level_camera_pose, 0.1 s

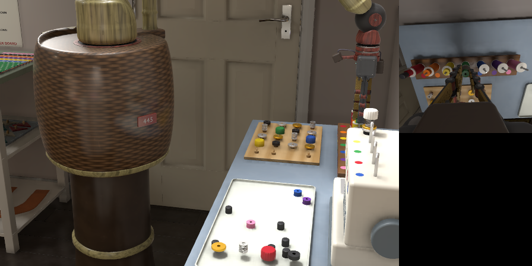R 464 487 1502, 0 100 -1, -24 0 -97, 18. Base. Camera 608, 0 34 94, 100 1 0
R616622625500600499476500403018 B500500500

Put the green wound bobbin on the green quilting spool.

R616623625500600499476499403013
